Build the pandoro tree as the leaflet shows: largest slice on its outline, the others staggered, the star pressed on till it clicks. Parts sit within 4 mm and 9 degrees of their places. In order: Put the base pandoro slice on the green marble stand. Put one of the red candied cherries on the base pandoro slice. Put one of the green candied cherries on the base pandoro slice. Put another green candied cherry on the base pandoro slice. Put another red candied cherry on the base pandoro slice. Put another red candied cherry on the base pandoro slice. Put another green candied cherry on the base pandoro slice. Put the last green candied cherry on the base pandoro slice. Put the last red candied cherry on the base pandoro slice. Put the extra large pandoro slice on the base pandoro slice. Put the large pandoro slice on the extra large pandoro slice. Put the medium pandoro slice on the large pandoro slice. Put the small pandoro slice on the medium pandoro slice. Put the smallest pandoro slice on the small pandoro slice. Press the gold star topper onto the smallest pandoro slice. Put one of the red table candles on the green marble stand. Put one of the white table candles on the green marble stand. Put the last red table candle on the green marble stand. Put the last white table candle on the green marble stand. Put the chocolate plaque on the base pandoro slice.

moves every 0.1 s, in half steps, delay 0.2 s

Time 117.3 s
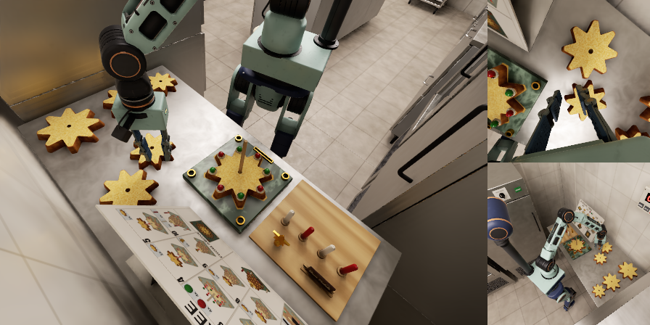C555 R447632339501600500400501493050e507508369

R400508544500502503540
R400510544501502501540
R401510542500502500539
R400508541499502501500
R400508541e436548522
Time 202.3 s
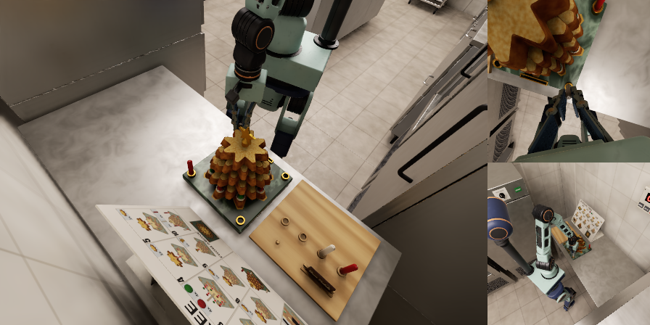C555 R508630368501600500401501516013e534481397

hold
hold
R500500500
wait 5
R500500500500500500513
hold
hold
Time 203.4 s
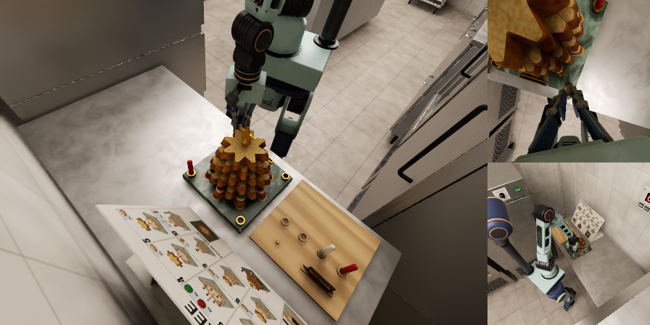C555 R508631368501600500401501516013e534482396

hold
hold
hold
R500482500
R500464500
R504456501
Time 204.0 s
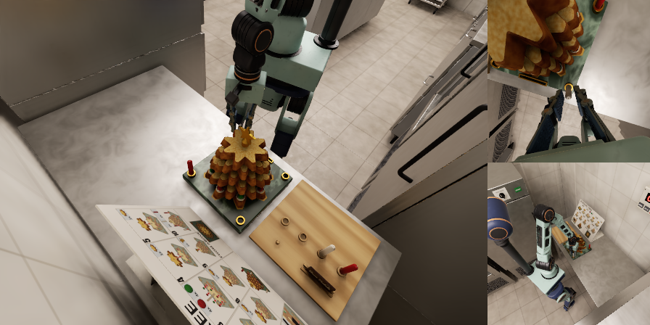C555 R508631368501600500401501516026e534481398

R511458497
R532468486
R556482478
R579492467
R593498461500502500500
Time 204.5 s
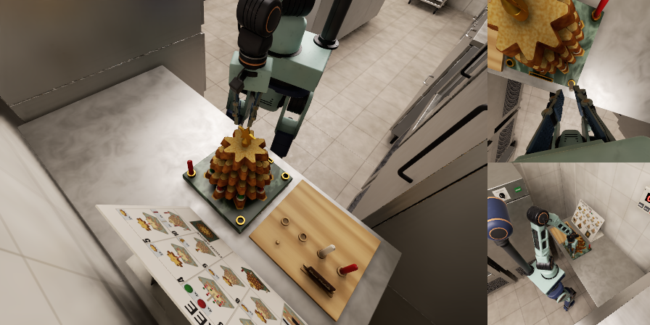C555 R513621366500600500401501516026e538477409

R594500448500504500500
R586502433
R575502422500504497500
R567500415500504497500e546524453
R559500410499504499500
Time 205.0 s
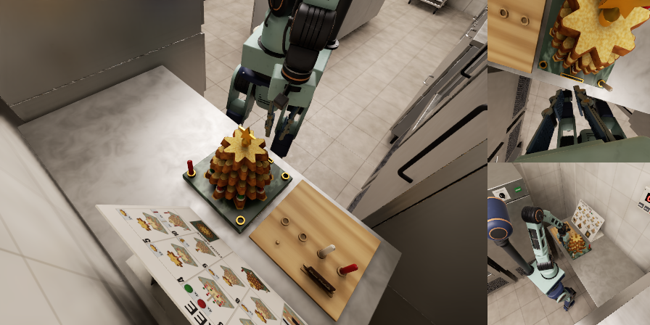C555 R535620354499600500402499518026e546479405

R556500404499504499500
R550500402499504499500
R546500403499504499500
R544502402499504499500
R541502399499504499500
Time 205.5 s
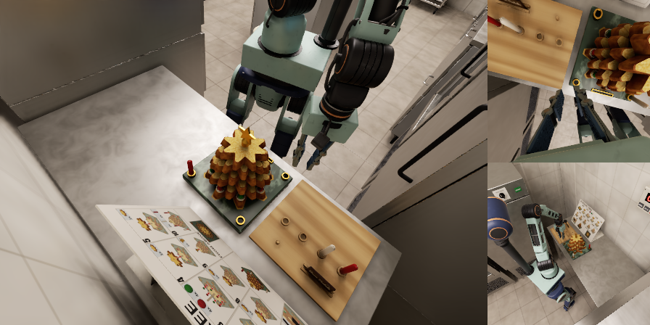C555 R552620327500600501402499522026e560490387

R541500396497504500500
R540500401497504500500
R540500398499504499500
R538502397499504499500
R537502401
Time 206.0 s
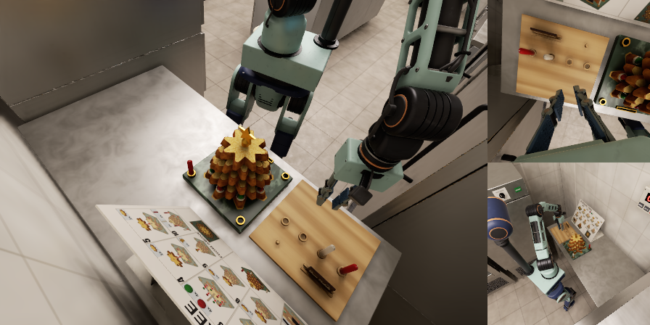C555 R563621302499600501403499525026e565502375

R537500406496502499500
R532504421
R524508438
R514512461
R506516479
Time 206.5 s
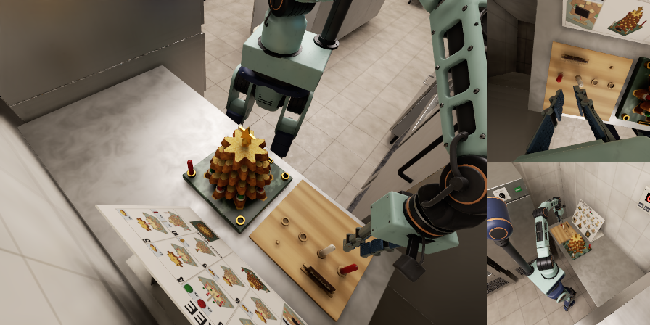C555 R573621277500600501404499528026e566523359

R502510491
hold
hold
R500500500
hold
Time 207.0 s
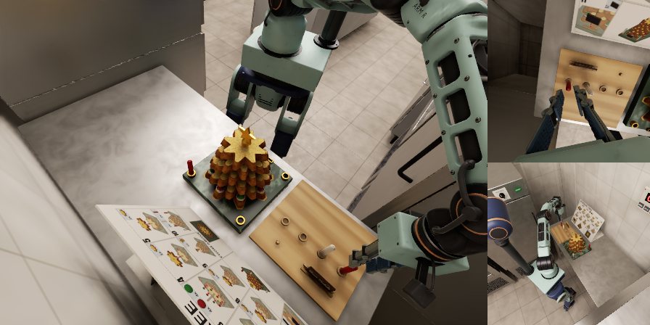C555 R575624271500600500404500528026e566530355

hold
hold
R501516499
R501534499
R501542499
R501540501e510522495
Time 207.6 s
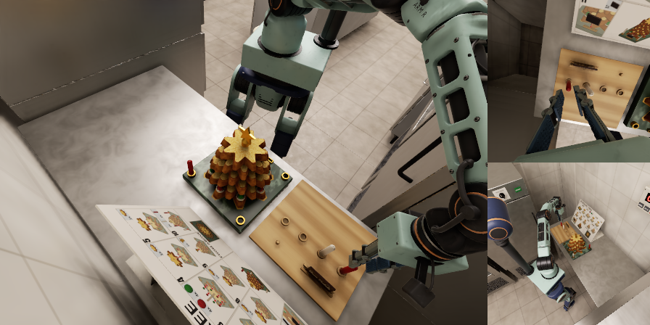C555 R575626271500600500404500528026e566532355

R500530500
R500520500
R500510500
hold
hold
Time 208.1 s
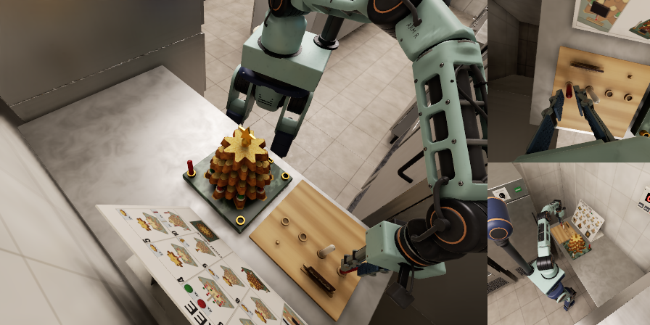C555 R575635271500600500404500528026e567535354

R500500500500500500485
hold
hold
hold
hold
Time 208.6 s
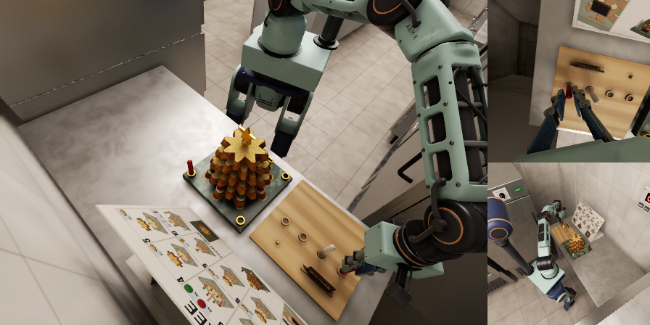C555 R575635271500600500404500528013e567535354

hold
R500480500500500500497
R497458500500500500497
R483442504500500500497
R465440506
R438454508
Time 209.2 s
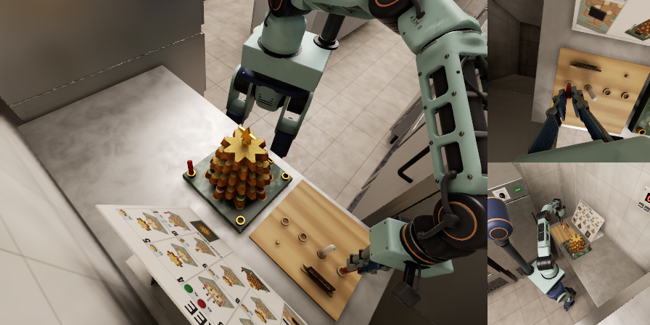C555 R574627271500600500404500528013e566531355

R414472513
R400494517
R396506521
R395512531501500501500
R398512542e469470510
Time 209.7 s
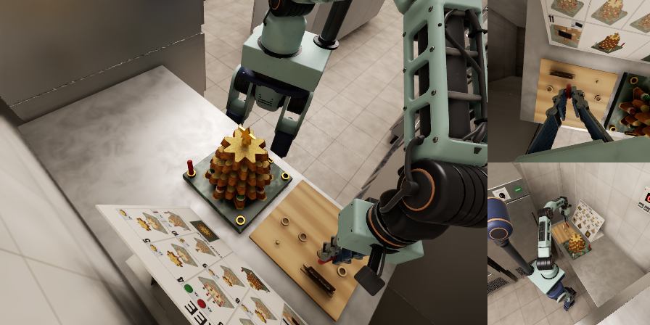C555 R551621275501600500404501528013e556520358

R400512549
R406512555
R410512559501502501500
R416512559
R431510551
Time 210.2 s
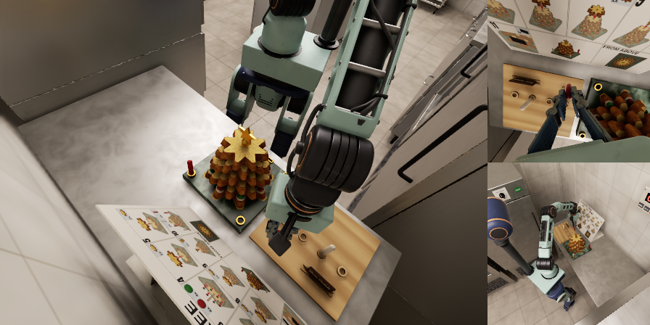C555 R524625289500600500404500528013e546511362

R445508542
R464504527
R478504518
R489502509
hold
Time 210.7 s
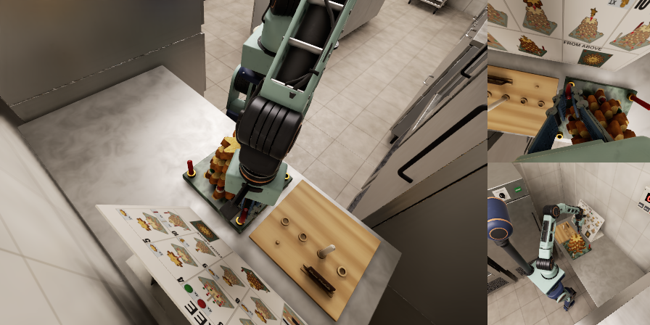C555 R511627299500600500404500529013e540506365

hold
hold
hold
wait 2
R501504501
R501508501500498497500
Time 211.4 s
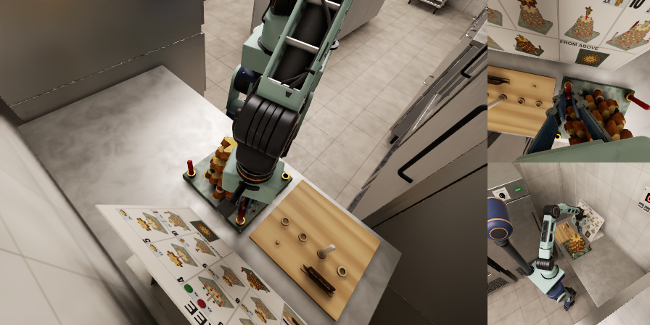C555 R510626299500600501404500529013e540506365

R504510501498498496500
R501510501
R501508501
R500508500
R500508500
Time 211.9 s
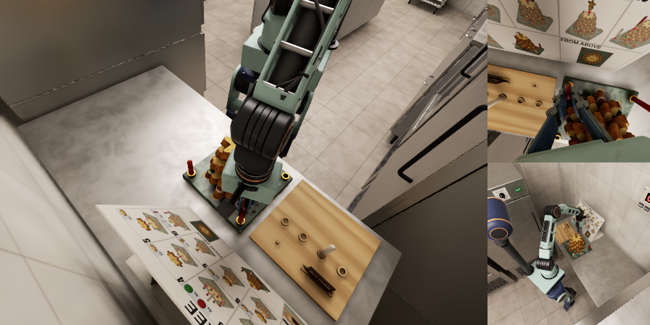C555 R511629299502600500404502528013e539507364

R500510500
R500510500
R500508500
R500506500
R500504500
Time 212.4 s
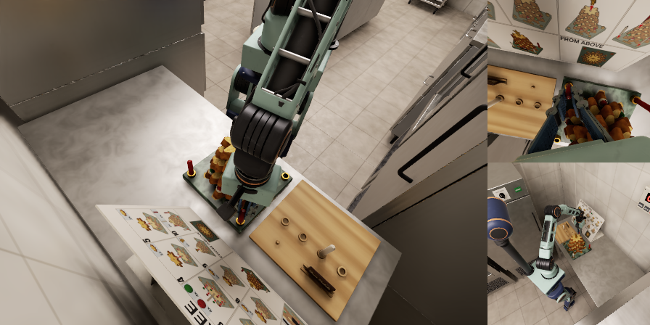C555 R511631299502600500404502528013e539508363

R500502500
hold
hold
R500502500500500500513
hold
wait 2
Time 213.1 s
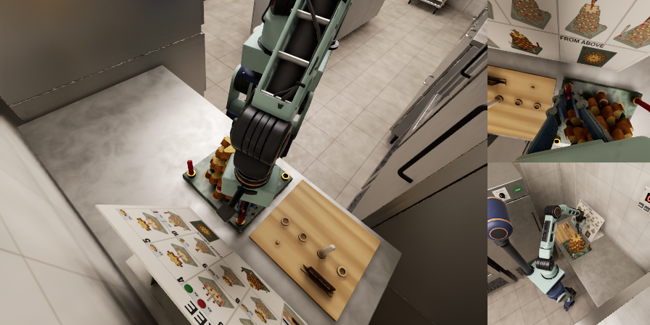C555 R511632299502600500404502528015e539508363

hold
hold
R500482500
R500466500
R503458500
R507458498e512484514
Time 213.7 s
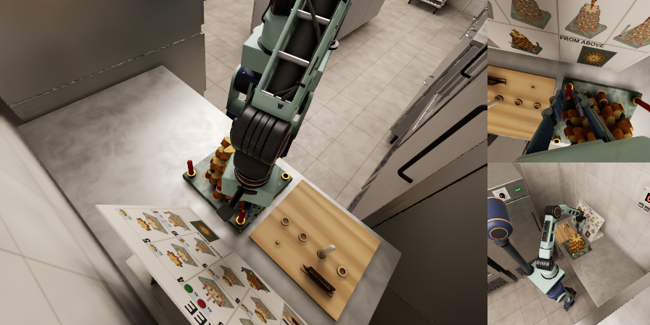C555 R511629299502600500404502528026e539506364

R524464492e522490509
R545476484500502500500
R568490476500506500500
R587498471500506500500
R596502469501508501500
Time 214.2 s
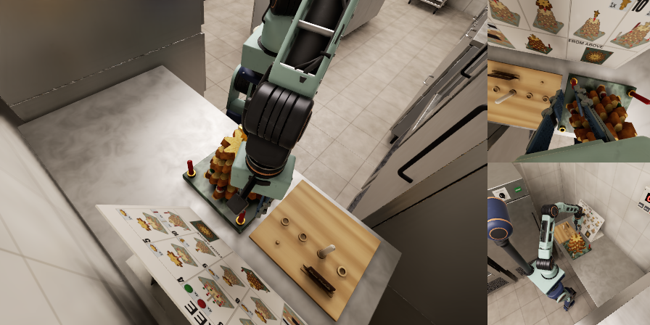C555 R516621298502600500404502528026e543504367

R595502468501508501500
R596500466500508500500
R595502468500508500500
R589502468499508501500
R587502471500508500500
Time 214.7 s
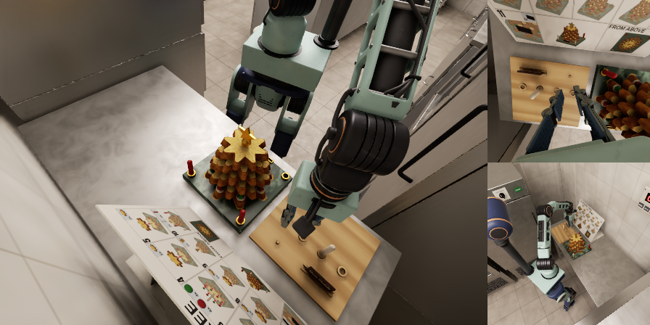C555 R544621288500600500407500536026e557510364

R567504477
R554508482499502499500e528524493
R534514490
R517516494
R504510496
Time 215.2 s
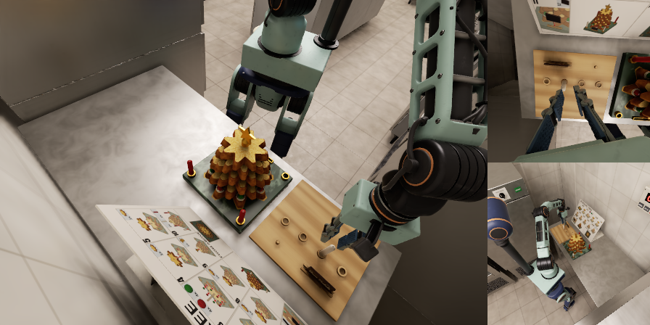C555 R563622282500600500409500540026e565517362

hold
hold
hold
hold
R500518500
R503534500
